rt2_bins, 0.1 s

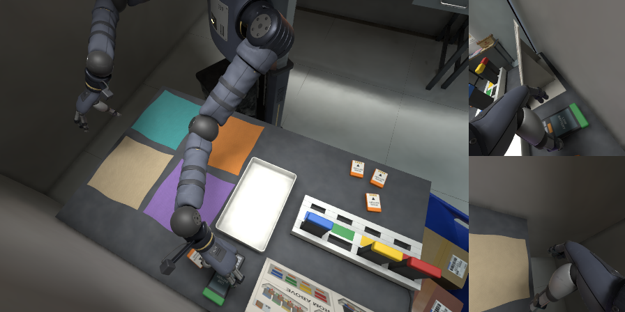R 623 21 200, 0 0 -100, 100 0 0, 96, tips 15 -12 123, 21 106 124, 4 106 125, -13 107 122, -28 104 102. L 481 647 110, 19 12 -98, 54 -84 0, 84, tips 15 3 124, 24 -97 125, 7 -96 125, -10 -40 66, -21 -39 59. Base. Camera 425 732 891, -18 -45 -88, -88 48 -6

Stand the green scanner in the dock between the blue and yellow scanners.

0 128 128 128 128 128 128 0 128 128 128 128 128 128 128 128 128 128 128 128 128 128 128 129 130 121 128 128 128 30 128 128 128 128 128 128 128 128 128 128 128 128 128 128 128 128 128 128
